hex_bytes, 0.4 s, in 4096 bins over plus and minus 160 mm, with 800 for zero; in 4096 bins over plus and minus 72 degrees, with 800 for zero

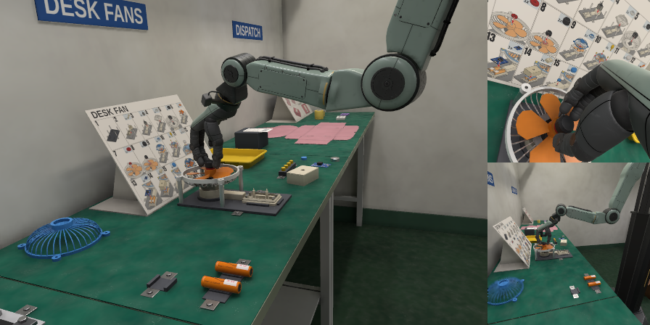R -105 246 984, 1 100 0, -68 1 73, 31, tips 20 31 149, 30 81 150, 9 81 150, -13 49 80. Base. Camera 1156, -1 25 97, 100 6 0

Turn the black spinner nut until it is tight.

8018007FB7FB7FA533BBA800800800800800800800800800800800800800800800
